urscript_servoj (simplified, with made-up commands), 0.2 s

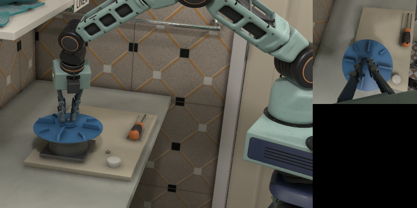R joints -48 53 -37 84 12 42 62, 625 163 137, 27 -27 -93, -71 -70 0, 17. Torso joints 423. Base. Camera -207 1276 752, 41 -83 -38, -88 -47 7
servoj([-0.8429, 0.9234, -0.6534, 1.4716, 0.2136, 0.7318, 1.0857])
rq_move(224)
set_torso([0.423])
set_base([0.000, 0.000, 0.0000])

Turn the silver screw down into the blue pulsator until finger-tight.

servoj([-0.7392, 0.8052, -0.5051, 1.6118, 0.1516, 0.5318, 0.7333])
